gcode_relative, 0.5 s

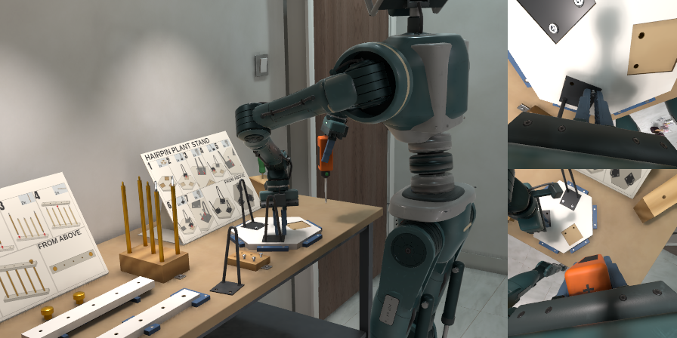R 385 -170 214, 24 20 -95, 65 -76 1, 42. L 406 59 34, -14 16 -98, -77 -64 0, 10. Base. Camera -540 1491 647, 57 -79 -24, -82 -58 -4

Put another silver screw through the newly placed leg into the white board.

T1 G91 G1 X0.0 Y0.0 Z0.0 A0.0 B0.0 C0.0 S32.0
T2 G91 G1 X0.7 Y0.1 Z-0.6 A0.0 B0.0 C0.0 S22.2
